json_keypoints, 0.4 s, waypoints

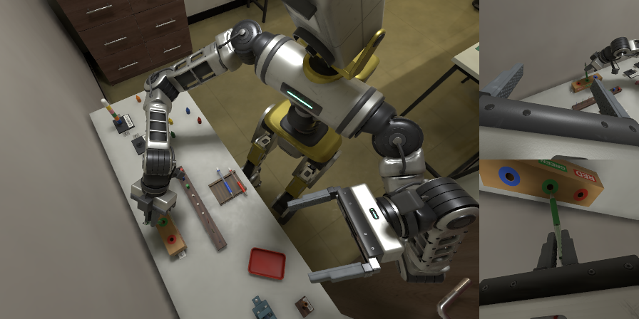R 561 -125 952, 54 16 -82, -29 96 0, 9. L 383 189 1244, 77 -56 -31, -64 -71 -30, 110. Base. Camera 499 133 1634, -34 -27 -90, -67 74 3
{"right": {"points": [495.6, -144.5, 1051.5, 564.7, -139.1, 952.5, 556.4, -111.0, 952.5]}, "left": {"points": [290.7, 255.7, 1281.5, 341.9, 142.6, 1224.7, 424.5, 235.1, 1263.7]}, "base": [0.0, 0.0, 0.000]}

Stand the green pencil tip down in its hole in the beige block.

{"right": {"points": [493.6, -145.1, 1044.7, 561.5, -135.3, 945.7, 555.8, -116.1, 945.7]}, "left": {"points": [290.8, 255.7, 1281.4, 341.9, 142.6, 1224.6, 424.5, 235.1, 1263.6]}}
